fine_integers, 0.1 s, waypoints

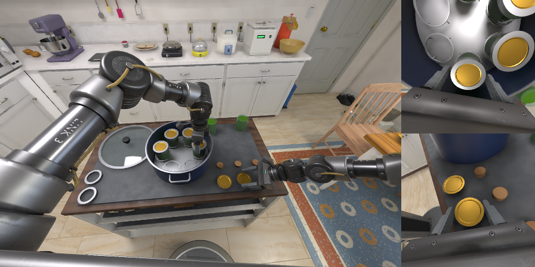R 449 -190 42, 13 75 -64, 98 -18 0, 66. L 578 29 123, 0 1 -100, 99 -11 0, 83. Camera 130 3 685, 68 3 -73, 4 -100 0
44937,-19044,4175,-18729,-15660,-8699,6562,57815,2902,12330,-23380,-20910,-52,8305

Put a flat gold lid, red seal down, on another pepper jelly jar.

47384,-18074,7511,-18728,-15670,-8706,6192,57456,3959,15678,-23379,-20894,-75,8305
